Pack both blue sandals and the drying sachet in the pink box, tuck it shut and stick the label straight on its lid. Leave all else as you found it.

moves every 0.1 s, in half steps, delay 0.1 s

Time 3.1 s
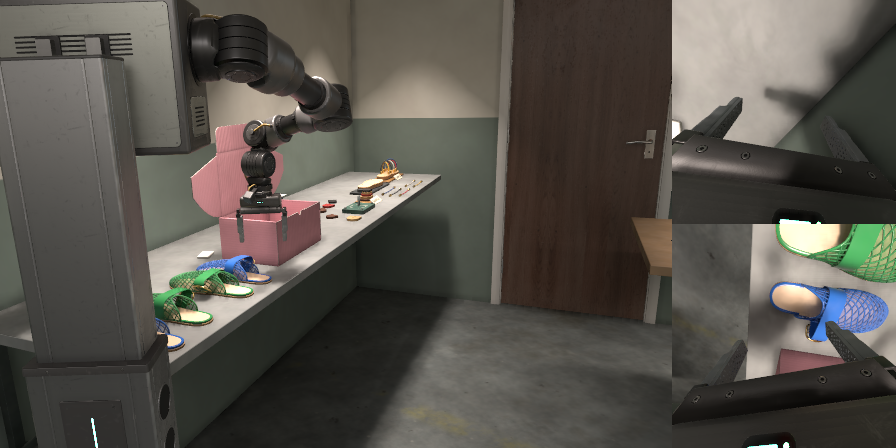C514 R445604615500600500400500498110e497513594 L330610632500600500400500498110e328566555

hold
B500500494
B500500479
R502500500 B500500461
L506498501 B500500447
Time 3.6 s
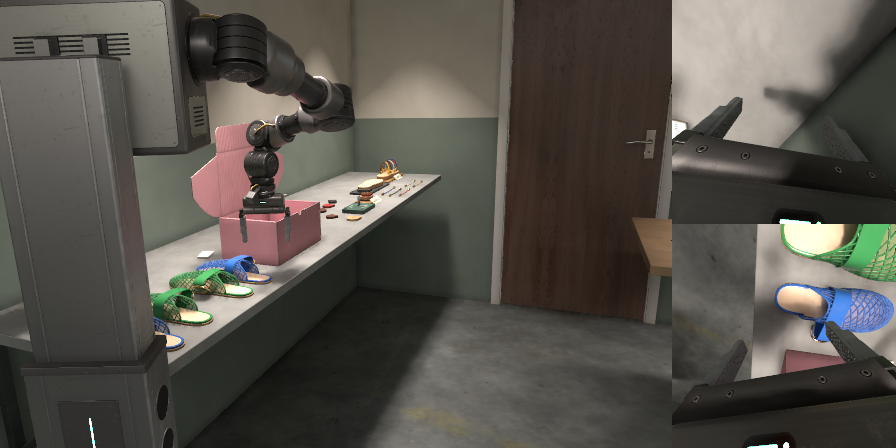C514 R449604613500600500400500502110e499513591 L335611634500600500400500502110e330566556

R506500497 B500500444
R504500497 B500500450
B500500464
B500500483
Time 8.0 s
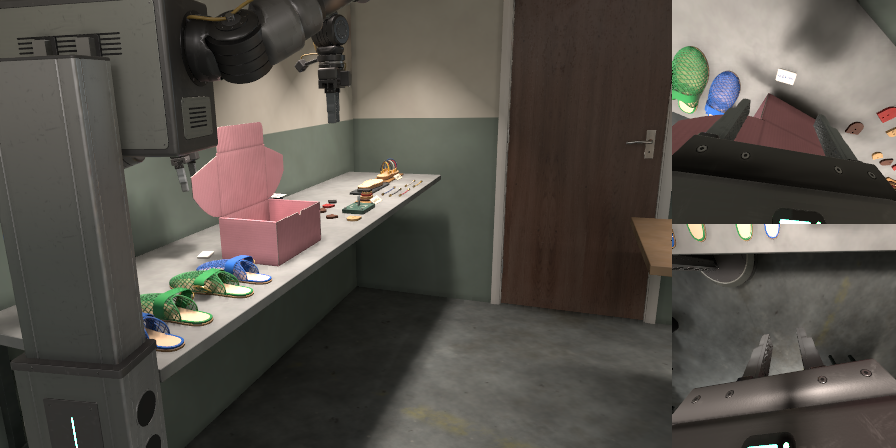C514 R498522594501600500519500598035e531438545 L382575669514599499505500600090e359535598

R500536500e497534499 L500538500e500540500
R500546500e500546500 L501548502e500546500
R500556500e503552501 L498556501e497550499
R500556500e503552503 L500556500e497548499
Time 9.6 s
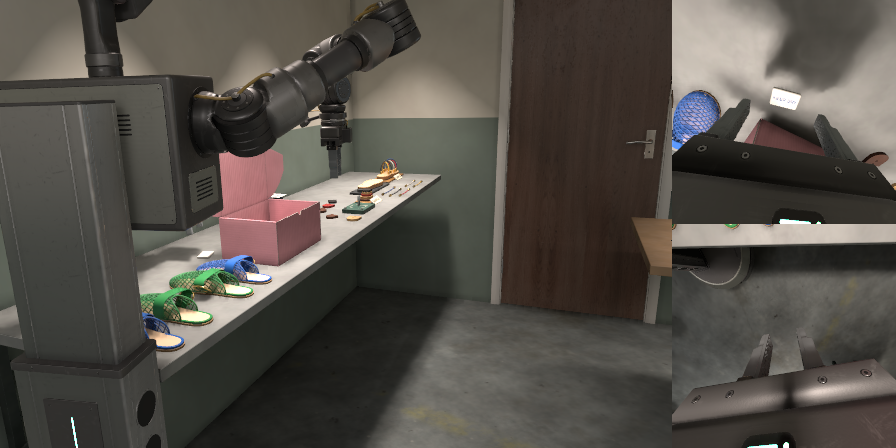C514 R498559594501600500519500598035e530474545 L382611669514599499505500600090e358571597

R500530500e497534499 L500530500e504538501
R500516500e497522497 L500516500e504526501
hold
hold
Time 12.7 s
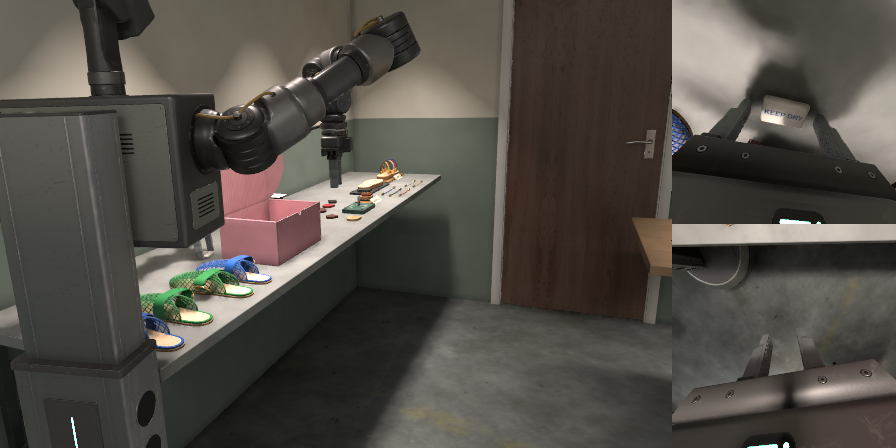C514 R499563594501600500519500598035e530479545 L389631670514599499508500600084e356575599

L500498500500500500497
hold
L500500500500500500497
hold
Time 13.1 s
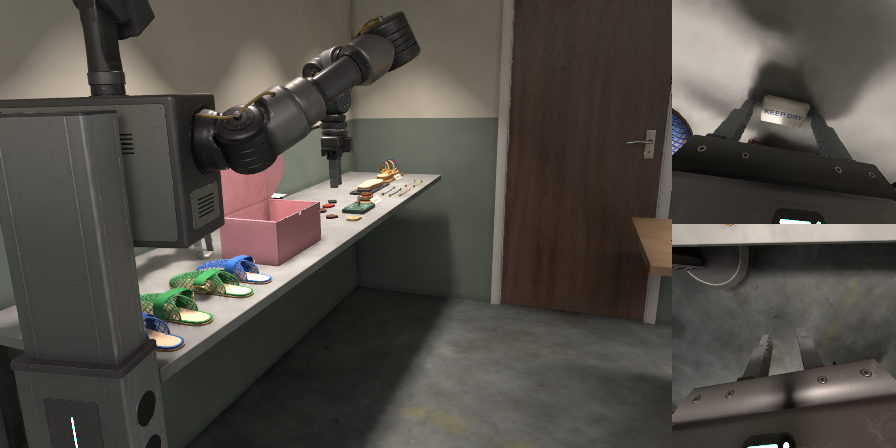C514 R499563594501600500519500598035e530479545 L389631670514599499508500600078e356575599

L499500498500500500497
hold
L500500500500500500497
hold
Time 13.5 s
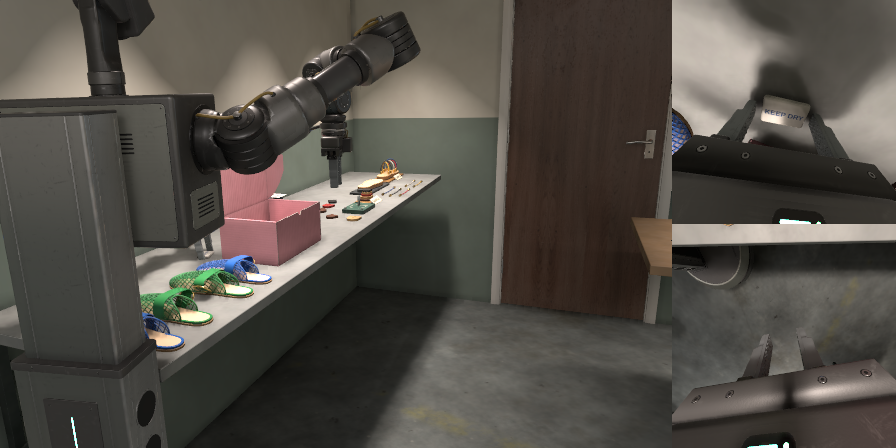C514 R498563594501600500519500598035e530479545 L389631670514599499508500600072e356575599

L498500501500500500497
hold
L500500500500500500497
hold
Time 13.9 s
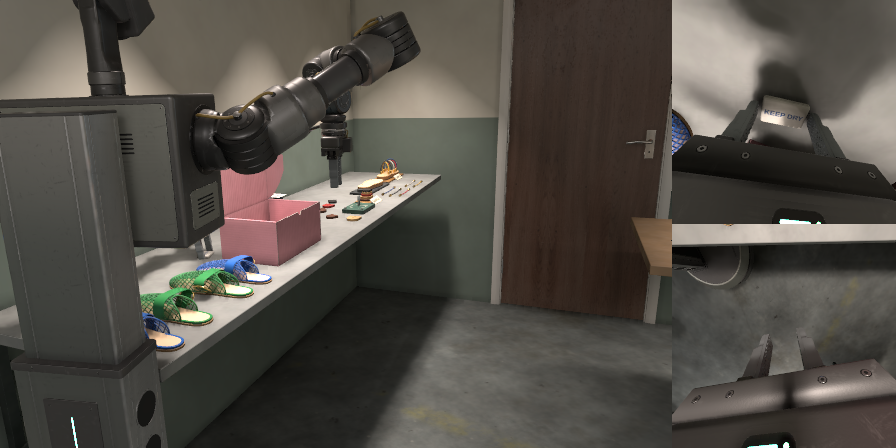C514 R498563594501600500519500598035e530479545 L389631670514599499508500600066e356575599

L500498500500500500497
hold
L500500500500500500497
hold
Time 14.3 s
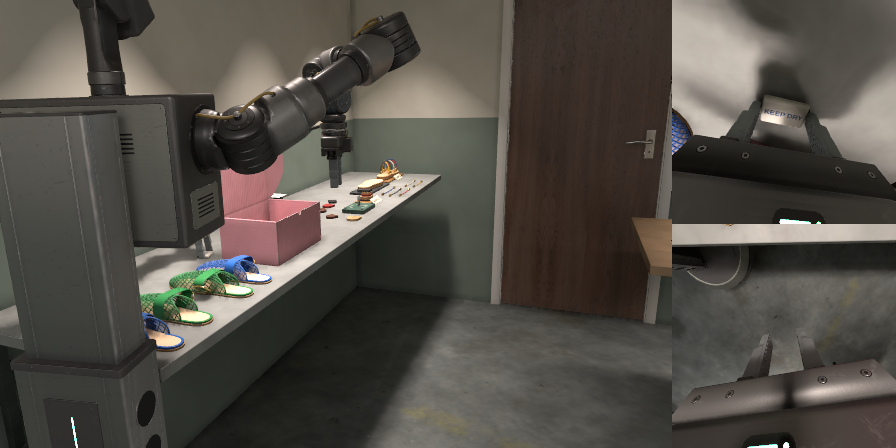C514 R499563594501600500519500598035e530479545 L389631670514599499508500600060e356575599

L499500498500500500497
hold
hold
L500500500500500500497
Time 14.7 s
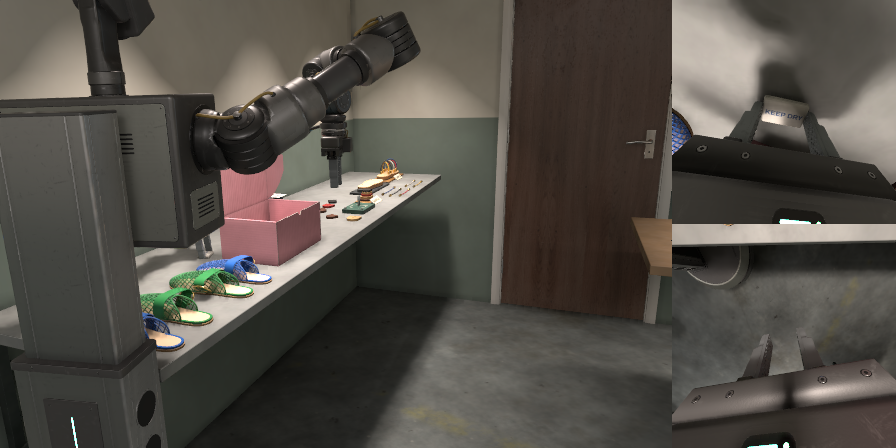C514 R499563594501600500519500598035e530479545 L389631670514599499508500600057e356575599

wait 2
L500486500500500500497
L498468501502500499500
L492442509511500494500
L482424516522500491500
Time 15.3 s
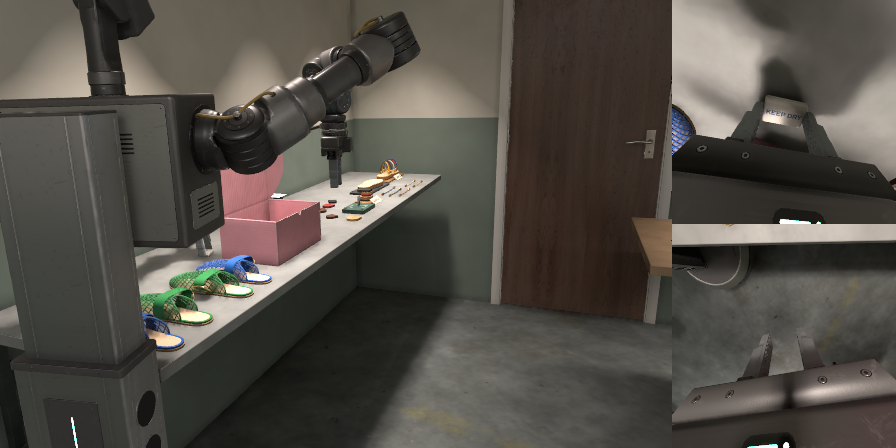C514 R499563594501600500519500598035e530479545 L389626670514599500508499600055e357576598

L473414521529500487497
L465410523533500485500
L467420523531500486500
L474436519526500490500
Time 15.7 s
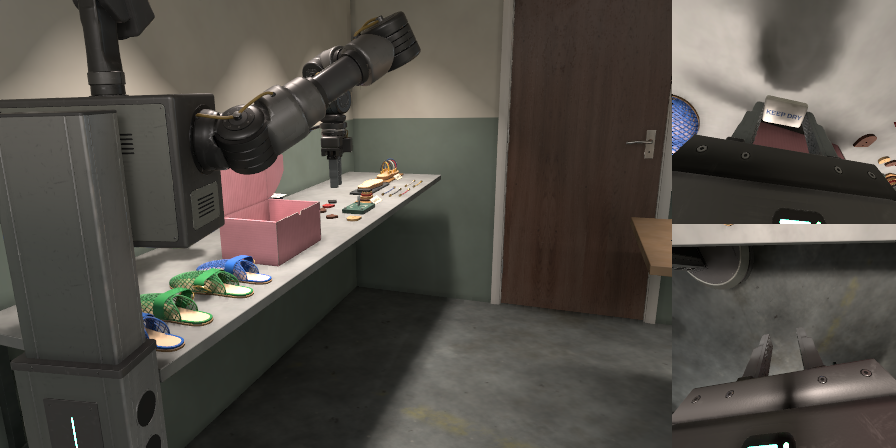C514 R498563594501600500519500598035e530479545 L384611674522596518507480598055e359580594

L485462511517500495500
L493484504508500498500
hold
hold
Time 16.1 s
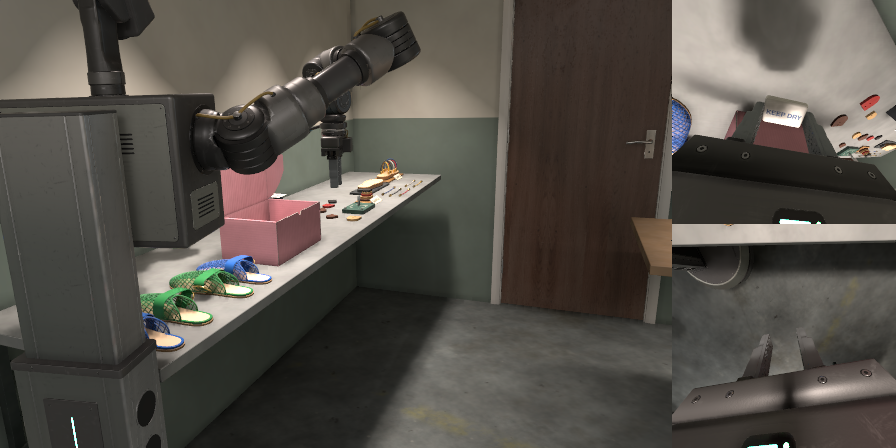C514 R499563594501600500519500598035e530479545 L380602676527592530506467594054e361581592

hold
B496500500
B487500500
B475500500
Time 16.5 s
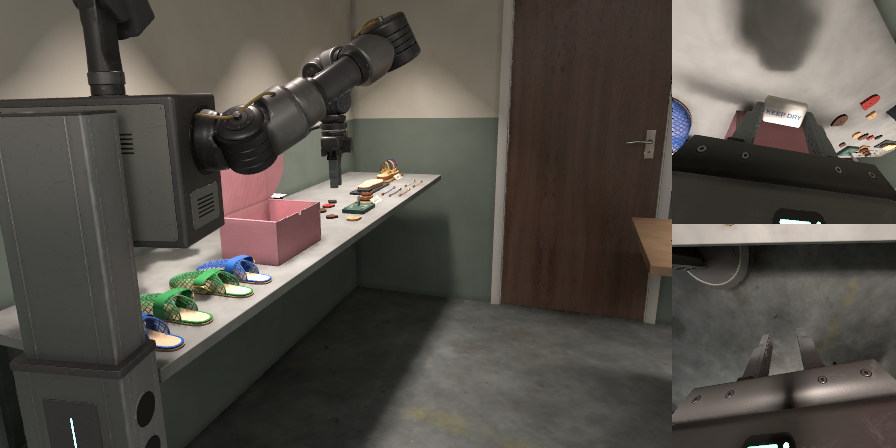C514 R498563594501600499519500598035e530478544 L380603676527592530506468594054e361581592

B464500500
B455500500
B446500500
L499498498 B440500500
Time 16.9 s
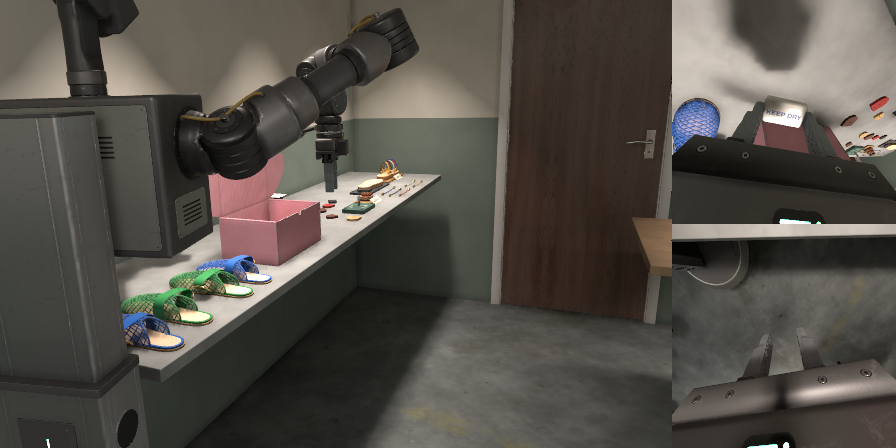C514 R495563574501600500519500598035e526478524 L376602656527592530506468594054e357581572

B437500500
B435500500
B433500501
B434500501
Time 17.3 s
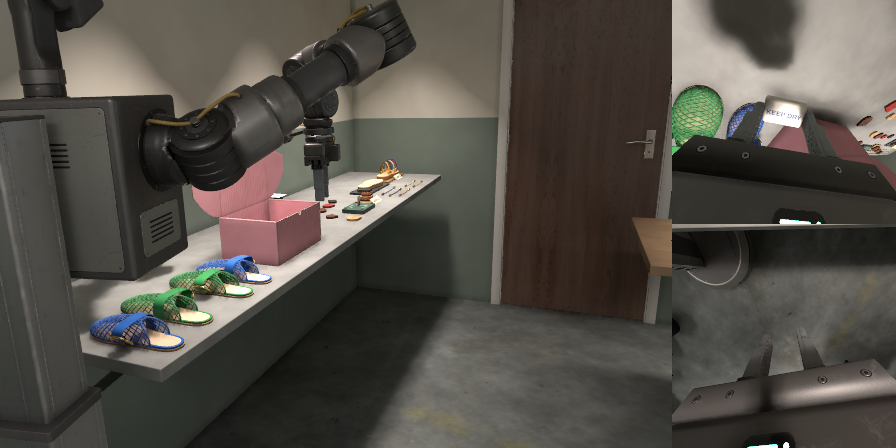C514 R490563550501600500519500598035e522479504 L372602632527592530506468594054e354581552

B438500500
B444500500
B452500500
R500504506 B460500500
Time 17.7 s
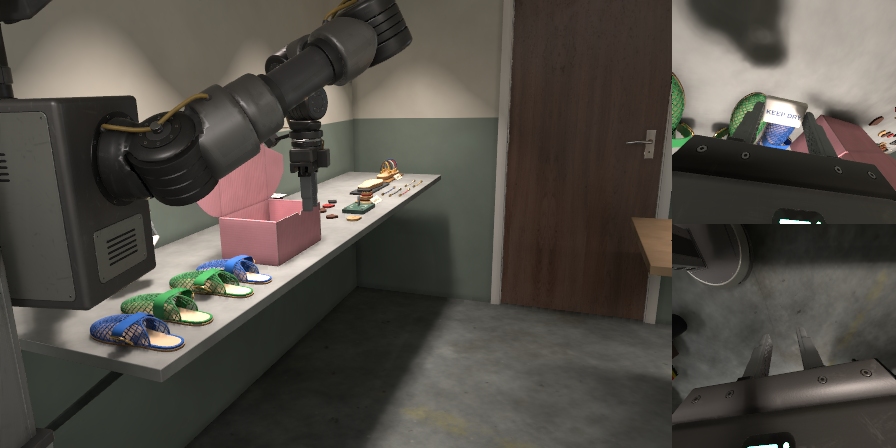C514 R485562524501600500518500598035e517479478 L367602606527591530506467594054e348581525

B470500500
B482500500
B492500500
B499500496
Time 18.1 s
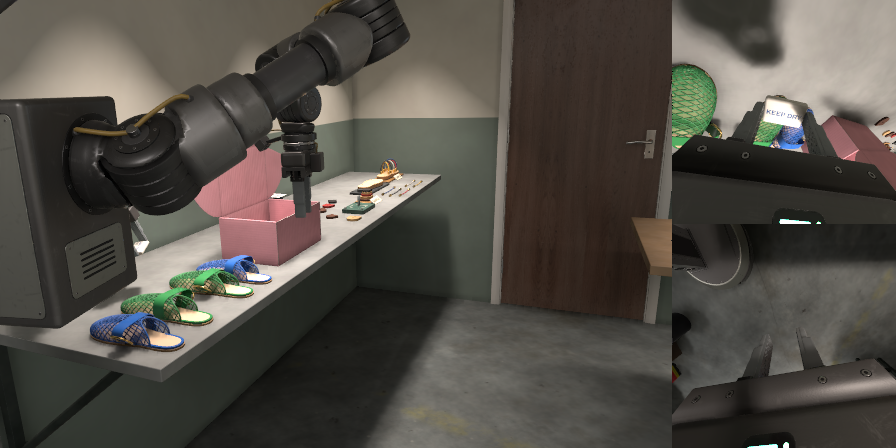C514 R483562513501600500519500598035e515479464 L365602595527591530506467594054e346581512

B503500489
B505500481
B505500473
L503498497 B506500465
